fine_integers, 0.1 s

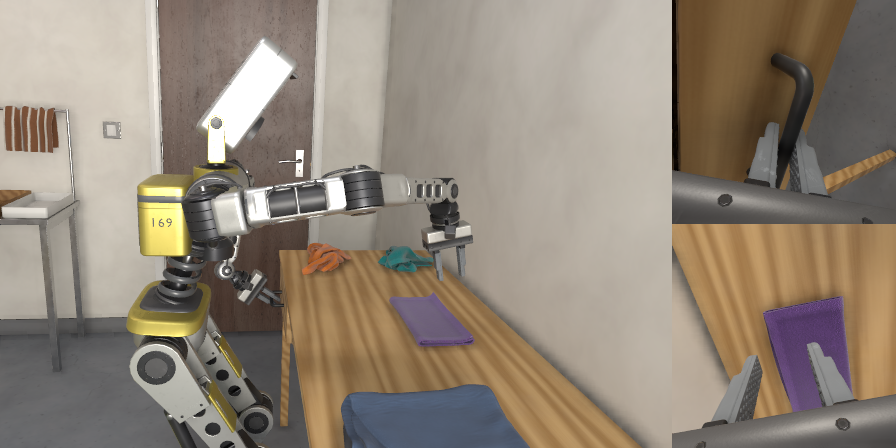R 611 -78 961, 21 1 -98, -98 -3 -21, 45. L 192 451 667, 82 9 -56, -56 -5 -83, 12. Base. Camera 168 -1209 1363, 13 96 -24, 99 -12 5
61084,-7808,96112,-21392,20776,-2218,4489,19163,45086,66666,-16947,15393,-8007,1193,0,0,0

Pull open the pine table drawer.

61041,-7789,96167,-21386,20772,-2224,4489,17785,44972,66381,-17318,15259,-8013,3,6,0,-2
